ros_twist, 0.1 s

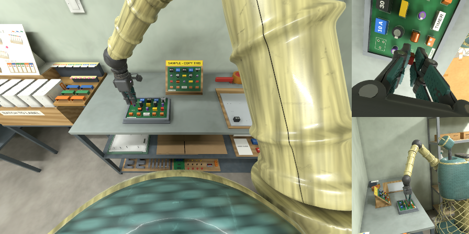R 653 200 101, -1 -1 -100, -100 8 1, 11. Base. Camera 127 -6 554, 65 -5 -76, -7 -100 0

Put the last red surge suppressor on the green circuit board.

twist: {linear: {x: 0.000, y: 0.035, z: -0.021}, angular: {x: 0.00, y: 0.00, z: 0.00}}
gripper: {position: 0.000}
cmd_vel: {linear: {x: 0.000, y: 0.000}, angular: {z: 0.00}}
